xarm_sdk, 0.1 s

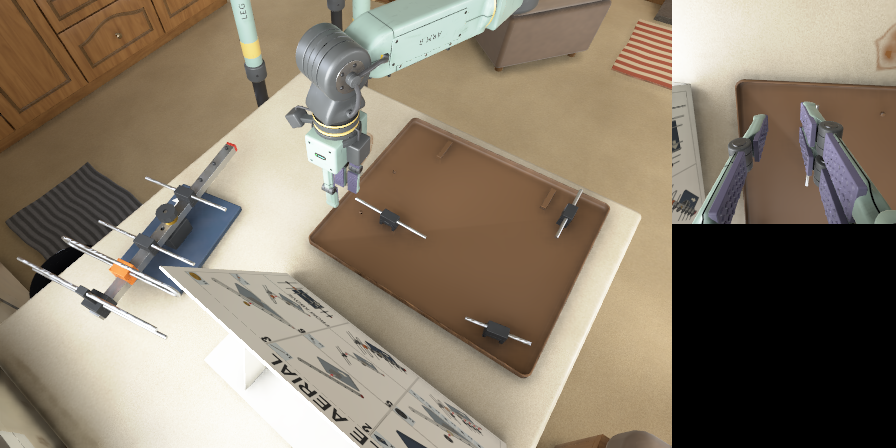R 624 -56 108, 0 0 -100, -66 76 0, 32. Base. Camera 1043 -150 671, -53 10 -84, 26 97 -4
arm.set_servo_cartesian([624.2, -55.8, 107.8, -179.7, 0.0, -139.0])
arm.set_gripper_position(224)
base.move(0.0, 0.0, 0.0)

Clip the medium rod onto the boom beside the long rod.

arm.set_servo_cartesian([641.1, -7.2, 100.9, -180.0, 0.3, -140.2])
base.move(-0.1, 0.1, 0.0)
